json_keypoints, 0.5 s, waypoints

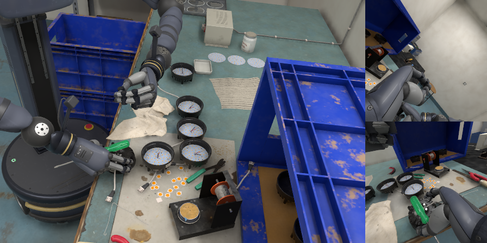R 590 -41 34, -13 69 -71, 98 18 -1, 76, tips 11 1 124, 25 90 126, 9 94 126, -10 43 56, -22 42 51. L 597 -32 248, -4 -100 0, -100 4 -4, 0, tips 13 -48 117, 22 -51 123, 9 -54 123, -10 -43 56, -22 -42 51. Camera 1140 -359 743, -52 53 -67, 65 75 9
{"right": {"points": [605.6, -124.1, 118.6, 542.2, -49.4, 34.3, 636.9, -32.3, 33.1], "thumb": [10.9, 0.9, 123.9], "index": [24.8, 90.2, 125.8], "middle": [8.6, 94.2, 125.7], "ring": [-10.0, 42.9, 55.8], "little": [-22.0, 41.6, 51.1]}, "left": {"points": [602.0, 88.3, 248.7, 587.2, -31.2, 248.0, 607.1, -32.0, 248.7], "thumb": [13.4, -47.6, 117.3], "index": [22.0, -51.3, 122.6], "middle": [9.2, -54.3, 123.1], "ring": [-10.4, -42.7, 56.1], "little": [-22.2, -42.3, 50.7]}}

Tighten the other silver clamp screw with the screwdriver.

{"right": {"points": [602.1, -123.3, 113.2, 551.0, -43.6, 28.9, 632.1, -33.3, 29.1], "thumb": [15.6, 32.8, 122.0], "index": [22.7, 77.0, 126.5], "middle": [6.6, 78.1, 123.6], "ring": [-10.1, 43.0, 55.6], "little": [-21.3, 40.9, 50.9]}, "left": {"points": [583.1, 89.2, 249.4, 588.8, -31.0, 248.5, 608.9, -28.4, 249.5], "thumb": [15.1, -42.2, 124.6], "index": [23.9, -50.6, 125.5], "middle": [6.8, -51.3, 125.4], "ring": [-10.4, -39.7, 66.1], "little": [-21.2, -39.3, 59.7]}}
